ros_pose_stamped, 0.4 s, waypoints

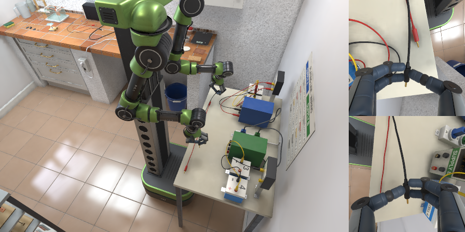R 265 -166 128, 34 19 -92, 88 27 38, 5, tips 0 -11 126, 12 11 130, -12 11 129. L 253 319 67, 10 -6 -99, -92 38 -11, 5, tips 0 11 127, 12 -11 130, -12 -11 130. Base. Camera 418 -863 1180, -26 60 -76, 94 35 -4
right_pose: {position: {x: 0.2646, y: -0.1661, z: 0.1282}, orientation: {x: 0.575, y: 0.794, z: 0.181, w: 0.083}}
right_gripper: {position: 0.0049}
right_thumb: {thumb_x: 0.0000, thumb_y: -0.0114, thumb_z: 0.1261}
right_index: {index_x: 0.0115, index_y: 0.0106, index_z: 0.1299}
right_middle: {middle_x: -0.0115, middle_y: 0.0105, middle_z: 0.1294}
left_pose: {position: {x: 0.2532, y: 0.3195, z: 0.0669}, orientation: {x: -0.553, y: 0.831, z: -0.051, w: 0.027}}
left_gripper: {position: 0.0052}
left_thumb: {thumb_x: 0.0000, thumb_y: 0.0114, thumb_z: 0.1267}
left_index: {index_x: 0.0115, index_y: -0.0110, index_z: 0.1298}
left_middle: {middle_x: -0.0115, middle_y: -0.0108, middle_z: 0.1298}
base: {forward: 0.0000, left: 0.0000, turn_left: 0.000}

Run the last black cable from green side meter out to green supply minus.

right_pose: {position: {x: 0.3484, y: -0.2196, z: 0.2254}, orientation: {x: 0.359, y: 0.879, z: 0.284, w: 0.132}}
right_gripper: {position: 0.0000}
right_thumb: {thumb_x: 0.0000, thumb_y: 0.0007, thumb_z: 0.1183}
right_index: {index_x: 0.0115, index_y: -0.0024, index_z: 0.1219}
right_middle: {middle_x: -0.0115, middle_y: -0.0015, middle_z: 0.1224}
left_pose: {position: {x: 0.2843, y: 0.2416, z: 0.1179}, orientation: {x: -0.336, y: 0.936, z: -0.106, w: 0.027}}
left_gripper: {position: 0.0000}
left_thumb: {thumb_x: 0.0000, thumb_y: -0.0021, thumb_z: 0.1179}
left_index: {index_x: 0.0115, index_y: 0.0010, index_z: 0.1234}
left_middle: {middle_x: -0.0115, middle_y: 0.0012, middle_z: 0.1234}
